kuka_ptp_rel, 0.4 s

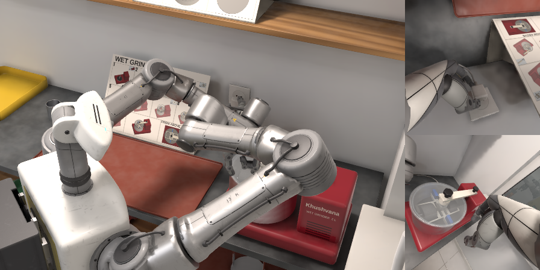R joints 115 44 -84 132 88 -98 137, 506 -18 293, -1 0 -100, 89 -45 -1, 27, tips 14 20 134, 16 80 135, 7 47 80, -11 44 71. L joints 90 44 -108 78 57 -85 -53, 800 397 175, 42 91 0, -2 1 100, 20, tips 14 -25 134, 17 -74 135, 7 -48 68, -11 -47 60. Torso joints 710. Base. Camera -170 -860 1197, 44 68 -59, 84 -54 1

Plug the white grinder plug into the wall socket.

R: GRIP(27.5)
L: PTP_REL {A1 -0.10, A2 0.65, A3 0.06, A4 -0.49, A5 -0.33, A6 1.10, A7 -1.14}
L: GRIP(4.9)
